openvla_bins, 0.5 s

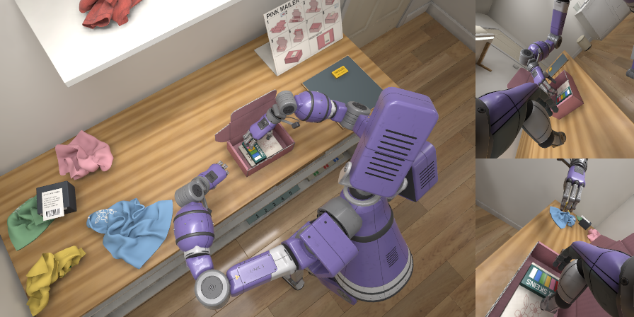R 88 -68 1432, -2 39 92, -88 44 -21, 67, tips 15 6 125, 21 87 126, 4 88 126, -12 88 122. L -78 75 1291, -8 11 99, -73 67 -13, 41, tips 15 -19 124, 21 -75 126, 4 -75 125, -13 -76 121. Base. Camera 2212, 2 -40 -92

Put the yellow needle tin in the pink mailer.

202 87 132 126 151 179 178 128 128 128 128 128 128 128 128 128 128 128 128 128 128 128 128 128 128 109 128 128 128 128 128 128 128 128 128 128 128 128 128 128 128
